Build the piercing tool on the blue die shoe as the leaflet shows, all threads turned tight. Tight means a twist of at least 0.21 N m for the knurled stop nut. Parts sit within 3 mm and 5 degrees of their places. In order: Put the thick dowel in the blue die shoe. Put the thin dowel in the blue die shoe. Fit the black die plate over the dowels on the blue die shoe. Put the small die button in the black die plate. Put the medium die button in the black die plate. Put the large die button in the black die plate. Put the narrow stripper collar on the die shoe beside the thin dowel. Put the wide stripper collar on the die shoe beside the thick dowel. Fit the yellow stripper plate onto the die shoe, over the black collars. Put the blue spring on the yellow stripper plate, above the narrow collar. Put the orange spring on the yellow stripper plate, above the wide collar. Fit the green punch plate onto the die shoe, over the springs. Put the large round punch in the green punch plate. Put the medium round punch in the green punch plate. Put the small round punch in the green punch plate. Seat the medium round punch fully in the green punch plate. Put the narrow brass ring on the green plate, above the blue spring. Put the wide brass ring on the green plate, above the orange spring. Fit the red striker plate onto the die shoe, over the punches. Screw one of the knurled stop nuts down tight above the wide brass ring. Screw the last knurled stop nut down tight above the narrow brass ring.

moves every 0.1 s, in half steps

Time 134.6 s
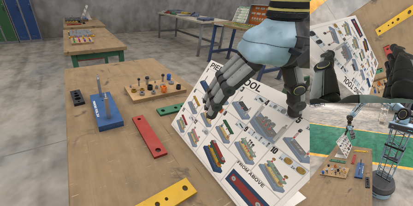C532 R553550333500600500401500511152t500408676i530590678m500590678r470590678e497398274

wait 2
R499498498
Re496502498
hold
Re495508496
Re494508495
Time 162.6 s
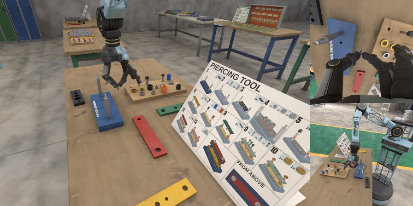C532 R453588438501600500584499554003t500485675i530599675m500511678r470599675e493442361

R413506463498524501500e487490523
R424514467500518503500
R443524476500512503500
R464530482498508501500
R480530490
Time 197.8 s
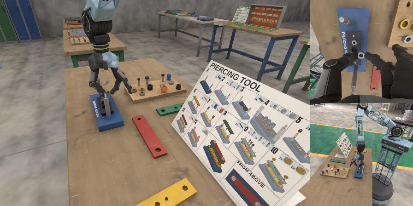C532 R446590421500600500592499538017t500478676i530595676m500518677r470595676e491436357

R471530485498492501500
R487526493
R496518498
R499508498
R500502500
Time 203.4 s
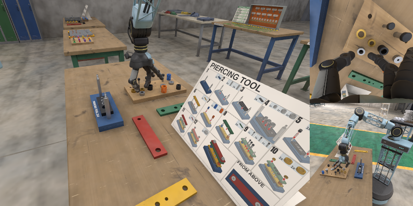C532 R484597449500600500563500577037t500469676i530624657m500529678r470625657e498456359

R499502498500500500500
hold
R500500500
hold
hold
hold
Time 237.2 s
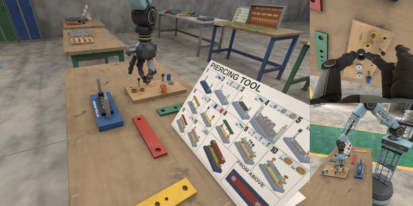C532 R486586453500600501444499583023t500475676i530602673m500521678r470601674e450420401

R455448426498560501500
R455454426498560501500
R457460427498562501500
R455462429498562501500
R455462429498560501500
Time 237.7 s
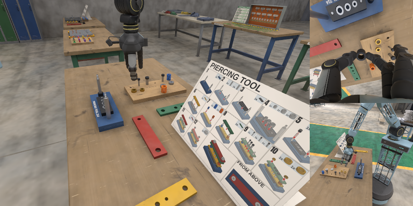C532 R474573433500600501500499600023t500475676i530599675m500521678r470598675e437402393

R457464427498560501500
R456466423498562501500
R452468421498560501500
R449472418498558501500
R449478418498554501500
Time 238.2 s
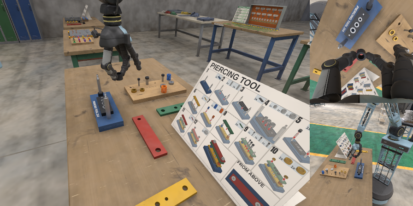C532 R461564411500600501555499584023t500475676i530598675m500521678r470598675e425389384

R454490424498546501500
R461504437498534501500
R473520455498522501500
R485530474498512501500
R493528488498506501500
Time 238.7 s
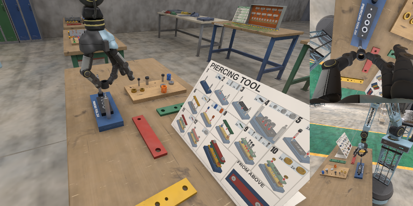C532 R453567396500600500577500564023t500475676i530598675m500521678r470598675e425386380

R496520495
R499510498
hold
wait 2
R500498500
hold
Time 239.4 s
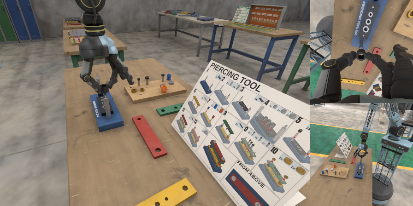C532 R452569396500600500577500563023t500475676i530598675m500521678r470598675e428388381

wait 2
R498504501
R498508501
R498512501
R500512500
R500516500501500502500
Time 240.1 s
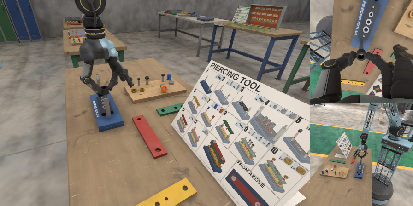C532 R452572396500600500577500563023t500475676i530598675m500521678r470598675e430390383

R500518500
R500518500
R500516500
R500514500
R500514500
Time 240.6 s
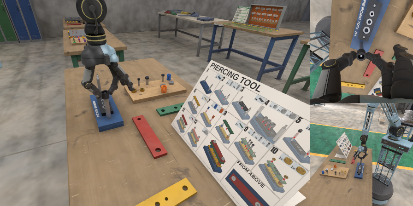C532 R452577396499600500577501563023t500475676i530598675m500521678r470598675e436394384

R500518500
R500522500
R500532500
R500540500
R502546499
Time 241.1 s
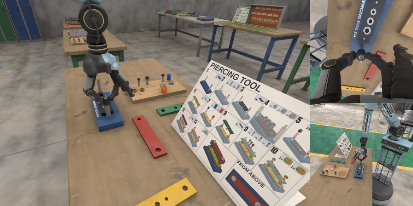C532 R452585396499600500577501563023t500475676i530598675m500521678r470598675e443400387

R500550500
R499550498
R500548500
R502542499
R499534498
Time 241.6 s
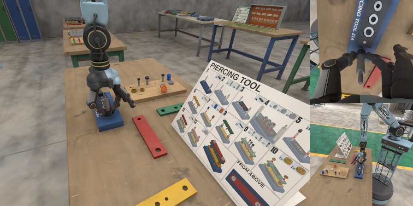C532 R452598396499600500577501563023t500475676i530598675m500521678r470598675e455413391

R499524498
R500516500
hold
R500502500
hold
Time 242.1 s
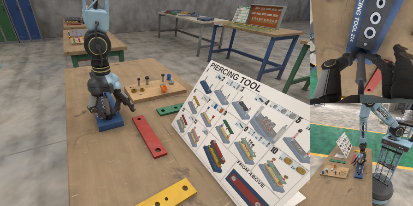C532 R452601396499600500577500563023t500475676i530598675m500521678r470598675e458417391

hold
Ri500500499m500489497r500500499
Rt500498502i500504497m500500502r500504497
Rt500473507i500513492m500520505r500513492
Rt500452506i500516490m500547505r500522486
Rt500443500i500516489m500561499r500521485
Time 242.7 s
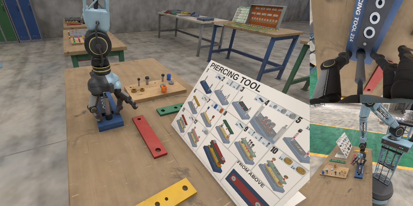C532 R452601396499600500577501563072t500449683i530610668m500545684r470613666e458417391

Rt500455498i500515489m500544498r500515489
Rt500471494m500530495r500508493
Rt500485495i500507494m500515496
Rt500489495i500504497
Rt500496497i500502498m500502498
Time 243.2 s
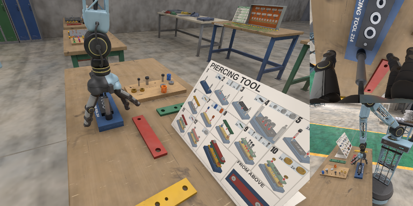C532 R452602396499600500577500563152t500410677i530625657m500589679r470624657e458417391

R500490500t500502498m500495499
R502478496t500507499m500491499
R507472490500496500500t500509500m500490500
R515472481499492498500t500510500m500490500
R527478466499488498500t500509500m500490500
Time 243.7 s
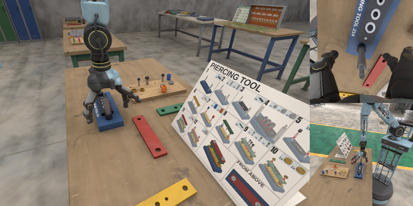C532 R454596393500600500575500567132t500420676i530620661m500576678r470624657e455412388

R533482457500484500500t500508500m500489500
R541488448498478501500t500506500m500489500
R546492442498474501500t500506499m500489500
R548496441500472500500t500507499m500488500
R550500437500470500500t500508499m500488500
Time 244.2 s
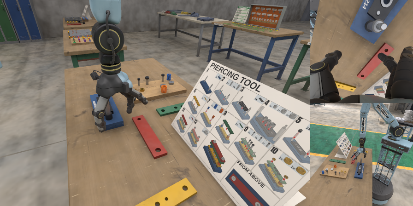C532 R466593378499600500557500582106t500430676i530620661m500559678r470624657e463409375

R551502435500466500500t500508500m500488500
R550504437500464500500t500509500m500488498
R550504437499464498500t500509500m500488493
R550506437499464498500t500510500m500489488
R550506437500464500500t500510500m500489485
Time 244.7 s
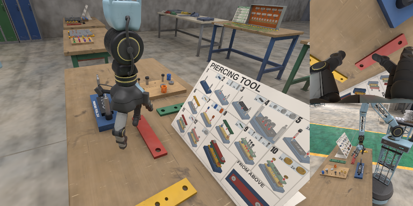C532 R480595361500600500525500597075t500442676i530620661m500540669r470624657e474410360

R548506435500462500500t500510500m500496493
R550504434500462500500t500509498m500497493
R550504437500462500500t500510493
R550506437500464500500t500511488
R550506437502466499500t500511484
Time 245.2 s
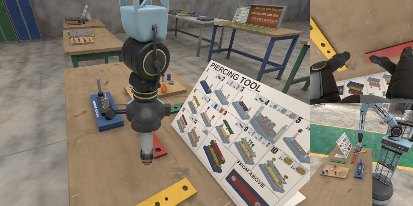C532 R494596343499600501489499599054t500458668i530620661m500535660r470624657e482412341

R548506438502466499500t500508493i500504496m500497499r500499501
R548508438499466498500t500502503i500502498m500494498r500497503
R548510438499470498500t500497502i500505495m500500501r500501500
R546512442500472500500t500500495m500502501
R543516444500476500500t500501493e515522438
